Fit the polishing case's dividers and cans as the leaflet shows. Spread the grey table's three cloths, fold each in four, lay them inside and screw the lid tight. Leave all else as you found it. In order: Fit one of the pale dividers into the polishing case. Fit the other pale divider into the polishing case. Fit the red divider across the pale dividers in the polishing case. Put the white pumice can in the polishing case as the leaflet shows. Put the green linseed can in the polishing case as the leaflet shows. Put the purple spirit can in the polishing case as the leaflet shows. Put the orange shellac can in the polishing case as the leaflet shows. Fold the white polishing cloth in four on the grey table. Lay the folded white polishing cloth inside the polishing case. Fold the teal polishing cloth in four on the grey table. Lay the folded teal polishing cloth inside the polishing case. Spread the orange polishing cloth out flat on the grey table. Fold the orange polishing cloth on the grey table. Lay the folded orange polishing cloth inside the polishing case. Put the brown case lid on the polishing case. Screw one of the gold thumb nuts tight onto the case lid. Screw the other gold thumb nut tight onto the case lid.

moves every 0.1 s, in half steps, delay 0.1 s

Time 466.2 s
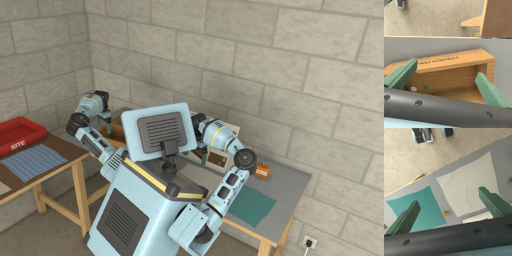C528 R517720573499600499429500571110e569683519 L379736665500600500429500571110e369686589

hold
B500501500
B500504500
B501507500
B502511500
B502515500
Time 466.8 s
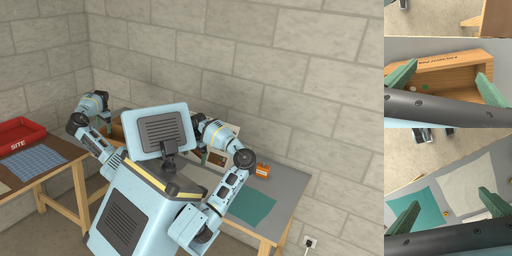C528 R515720575499600500429500571110e567683521 L378735667500600500429500571110e367686592

B502518500
B502521501
B503524501
B503526500
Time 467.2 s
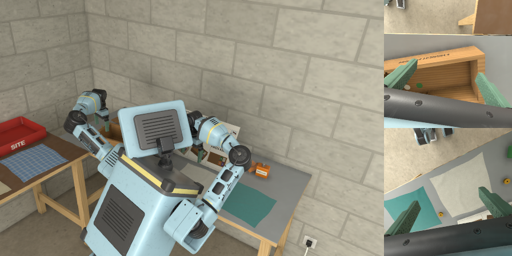C528 R510720582499600500429500571110e562683529 L372735674500600500429500571110e361686599

B503529500
B504531500
B504533501
B504535501
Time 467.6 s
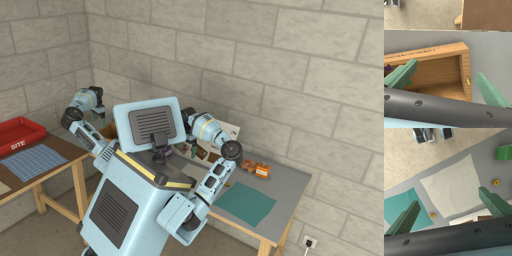C528 R502720592499600500429500571110e553683539 L364736684500600500429500571110e352686609

B504536500
B505537500
B505538501
B505538501
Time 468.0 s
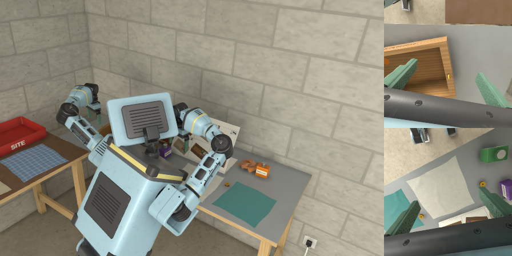C528 R492720605499600500429500570110e543683553 L354735697500600500429500571110e342686622

B504538500
B504538500
B504537501
B504536501
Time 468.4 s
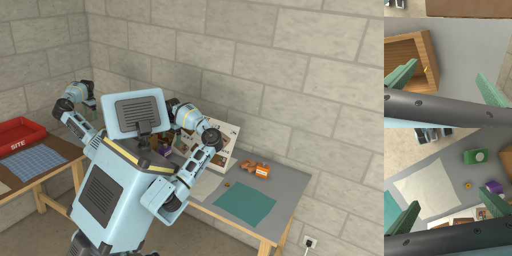C528 R481720618499600499429500570110e532683566 L343735710500600500429500570110e331686635

B504535500
B504533500
B504531500
B504528501
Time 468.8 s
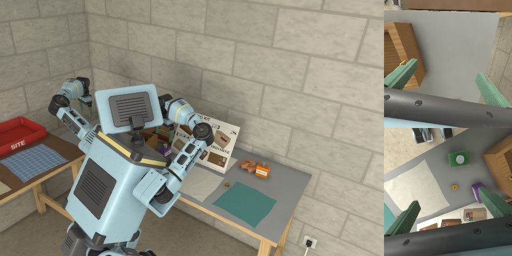C528 R471720631499600499429500570110e523683578 L333736722500600500429500570110e322686647

B503526501
B503523500
B502520500
B502517500
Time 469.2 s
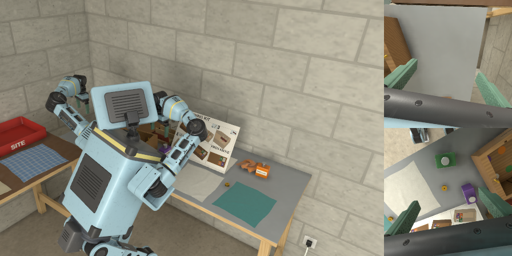C528 R464720639499600499429500570110e516683586 L326736731500600500429500570110e316686655

B502513500
B501510500
B501506500
B500503500
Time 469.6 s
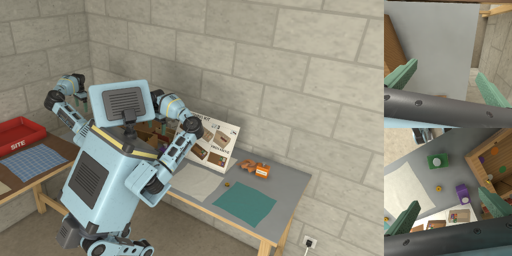C528 R461721644499600499429500570110e514683590 L323736735500600500429500570110e313686659

hold
hold
hold
hold
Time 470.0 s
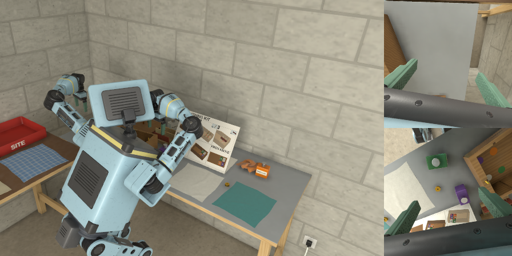C528 R461720644499600499429500570110e513683590 L322736735500600500429500570110e312686659

hold
hold
L504502500500502496500
L512508502498504492500
L518512506498504490500
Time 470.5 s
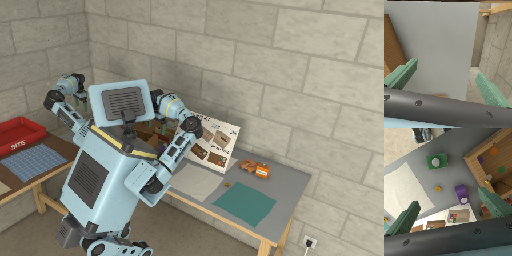C528 R461720644499600499429500570110e513683590 L324736735503600499430503571110e312687659

L526514509498506486500e488530514
L534514507499510480500e486538518
L540516509499512476500e487542520
L550516511499514472500e489548526
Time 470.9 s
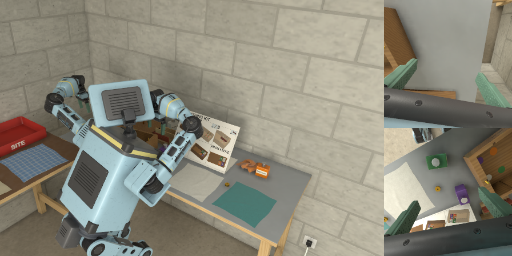C528 R461721644499600499429500570110e513683590 L331739737517598498436513576110e309695663

L560512512497516470500e491552530
L568508512497520468500e497556538
L574504514499522464500e501560540
L584496512499526462500e509564546
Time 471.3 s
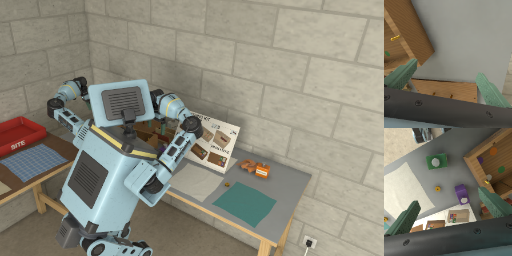C528 R461720644499600499429500570110e513683590 L346741740540591492453528584110e309707670

L592486508501530460500e515562546
L598476507503532458500e523560549
L600464503503534458500e533554553
L604452497503538458500e544548561
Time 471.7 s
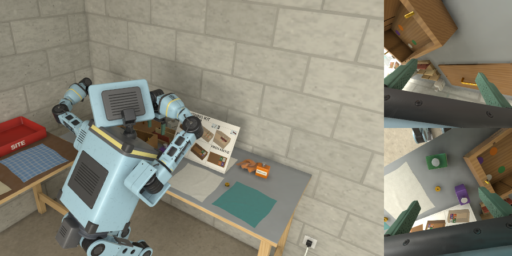C528 R460720644499600499429500570110e513683590 L370734741565573478490537592110e314720682

L604440493507542458500e554542561
L602430485509544460500e562532560
L603430481509542464500e570524562
Re500500500 L602460487509536478500e577512556
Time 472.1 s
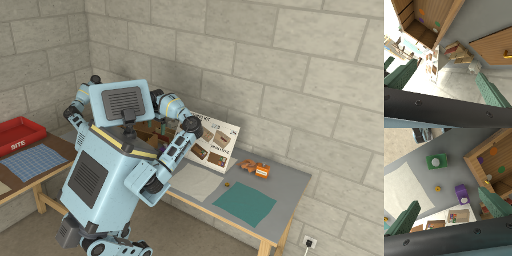C528 R460720644499600499429500570110e513683590 L390721738573556461526530592110e328728695

L612508499506528500500e585506554
L620546507505520520500e591502548
L622558505509518528500e595496543
L618552499513516528500e595488537
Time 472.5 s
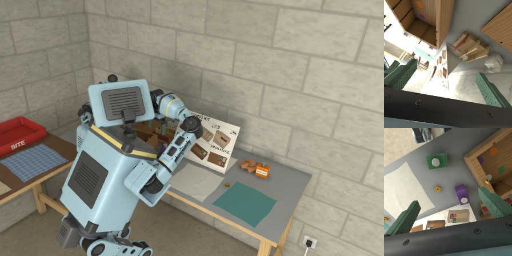C528 R461721644499600499429500570110e513683590 L415727738558565452540528587110e348728706

L612542493517514528500e591484526
L606534489519514529500e592480518
L598528487523514529500e590476512
L590522484525514527500e590474508
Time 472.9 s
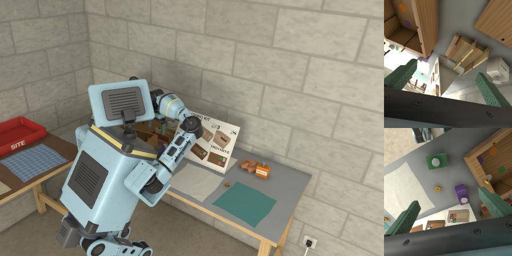C528 R461721644499600499429500570110e513683590 L439735735537583458544525586110e369724710

L583514482525514525500e582474502
L575508482527512523500e578470496
L566504484527510521500e568466492
L558500486528508519500e562468490
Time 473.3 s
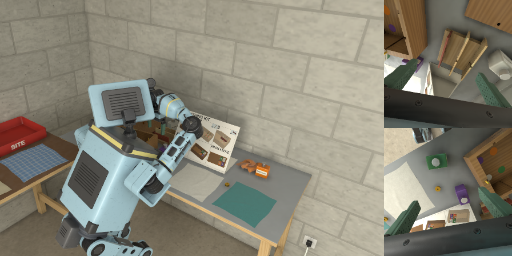C528 R461720644499600499429500570110e513683590 L456737732517595473549515586110e386717709

L550496487526508517500e552472485
L544496489524508515500e550474485
L536492491522506513500
L530492491518504510500
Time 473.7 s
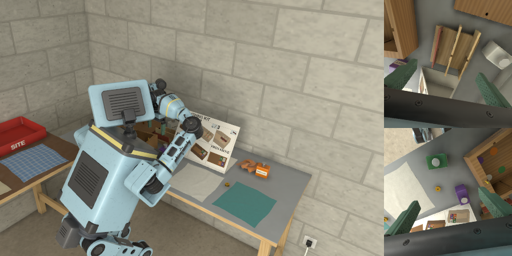C528 R461720644499600499429500570110e513683590 L466736729505599491553505585110e397711706

L522496493514504508500
L516494496512504504500
L510496498508502502500
L506498498
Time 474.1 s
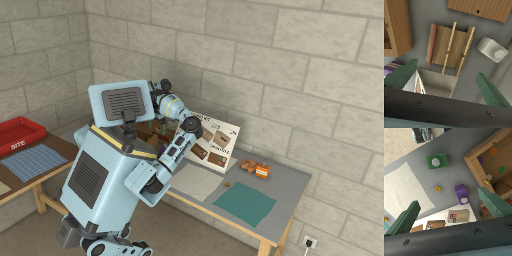C528 R461720644499600499429500570110e513683590 L470735728500600500554500584110e402709704

hold
hold
hold
R508506502 L500506500500500500496e494494500
R518516502 L500512500500500500487e490490500
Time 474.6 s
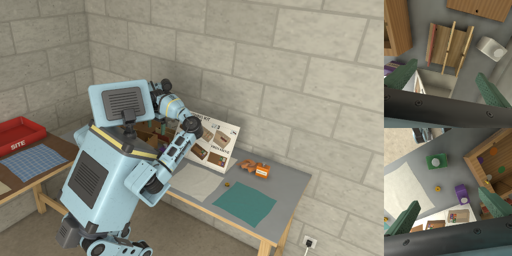C528 R461721644499600499429500570110e514683590 L470735728500600500554500584110e402709704

R532528505 L500518500e488496502
R546536505 L500526500500500500487e490500504
R558538496 L500534500
R566538484 L502538498500500500487
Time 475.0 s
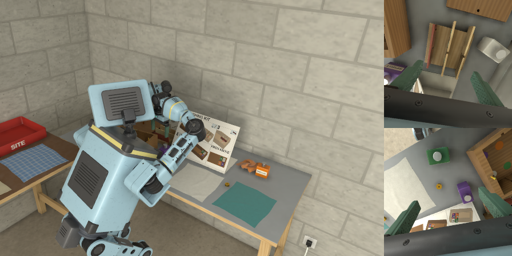C528 R469727645499600499429500570110e521688587 L470740728500600500554500584084e399709705

R571528466 L502540498
R571520450 L500540498502500500487
R570512440e552514429 L500540498
R572508436e548512421 L500540500500500500487
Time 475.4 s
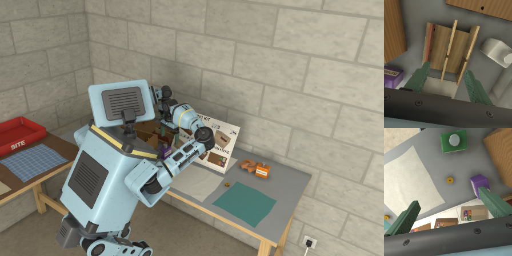C528 R484733636499600500429499570110e533694574 L470749727500600501555499584058e398713707

R572506432 L500540500
R572508432 L502538498500502500493
R572508432 L500536498
R572506432 L500534500
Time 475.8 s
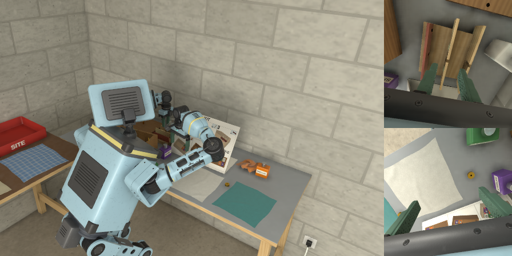C528 R500735621499600500429499570110e542699555 L470758727500600501555499583038e397717708

R572506432e520522413 L500532500
R572508432 L500528500
R572506432 L500526500
R572506432500502498500 L500524500500500500497e500506502
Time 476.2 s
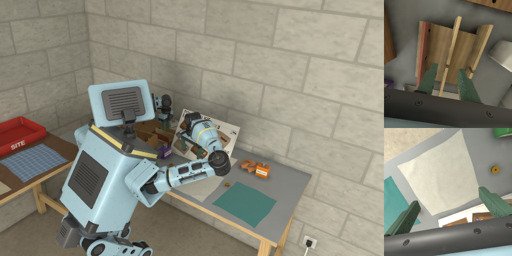C528 R516736606499600500429499570110e546705536 L470765727500600501555499583038e396721708

R570508432 L500524500e500504502
R568506434e494524424 L500524500e498504500
R562504444 L500524500e500510502
R549504453 L500524500
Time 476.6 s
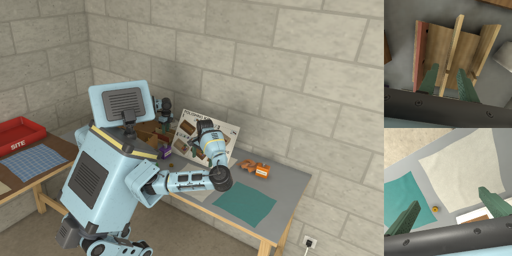C528 R532737592500600501429499571110e545711519 L470770727500600501555499583035e395722709

R533506467498500500500 L498524500
R520500483 L500514502
R510500492 L500512502
L500508500
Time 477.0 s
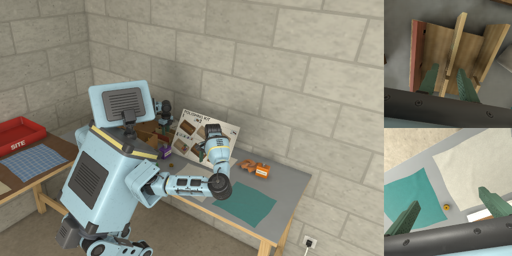C528 R538738585500600500429500570110e544714514 L470774727500600501555500583035e395724709

hold
hold
hold
L500500500500500500495
hold
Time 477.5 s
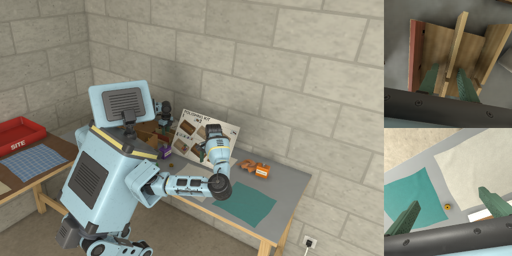C528 R538738585500600500429500571110e544714514 L470775727500600501555500583035e395724709

hold
hold
L500500500500500500489
hold
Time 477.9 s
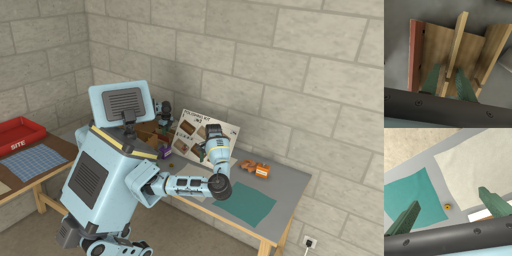C528 R538738585500600500429500571110e544714514 L470775727500600501555500583019e395724709

hold
hold
L500500500500500500495
hold
L498500498
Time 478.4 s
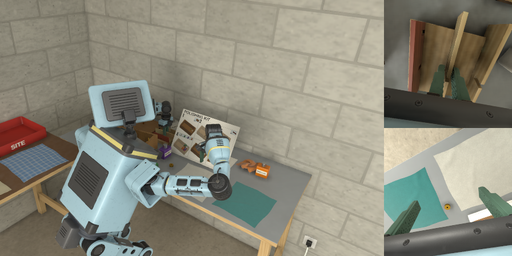C528 R538738585500600500429500571110e544714514 L470775727500600500555500583014e395724709

hold
L500500500
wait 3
L500500500500500500486
hold
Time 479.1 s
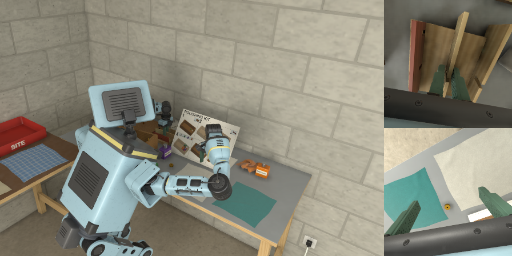C528 R538738585500600500429500571110e544714514 L470775727500600500555500583014e395724709

hold
hold
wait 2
L500496500
L500492500
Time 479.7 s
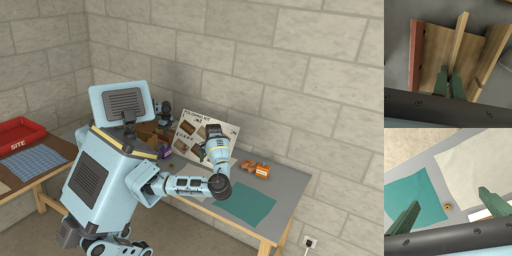C528 R538738585500600500429500571110e544714514 L470775727500600500555500583006e395724709

L500486500
L500482500
L500478500
L500474500
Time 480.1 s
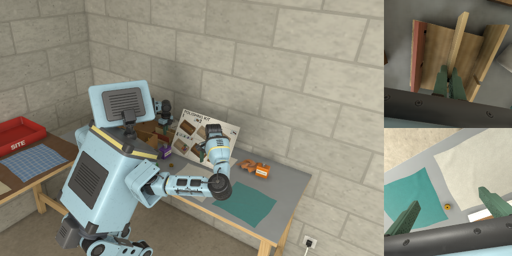C528 R538738585500600500429500571110e544714514 L470772727500600501555499583006e395723709

L500470500
L498466498
L496460496
L496454496
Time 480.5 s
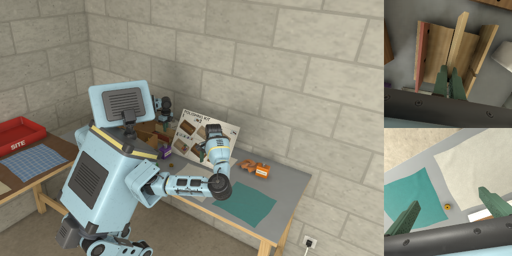C528 R538738585500600500429500571110e544714514 L470765727500600501555499583006e395720708

L494448494
L494446492e500472496
L494446494e498468494
L494448494
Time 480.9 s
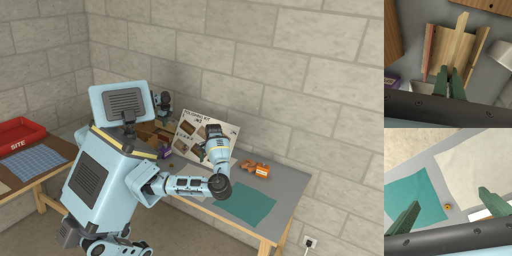C528 R538738585500600500429500571110e544713514 L469753725500600501555499583006e395714707

L494460494
L496466496
L498482498
L500492500
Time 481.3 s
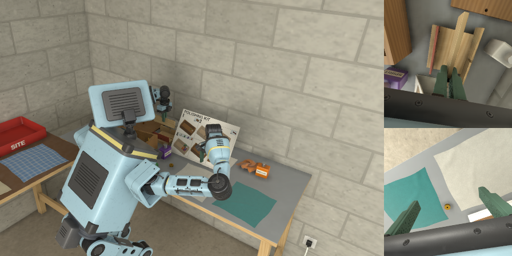C528 R538738585500600500429500571110e544714514 L468745724500600501555499583006e395711707

L500498500
hold
hold
L494496496500496500500
L488494488500490500500
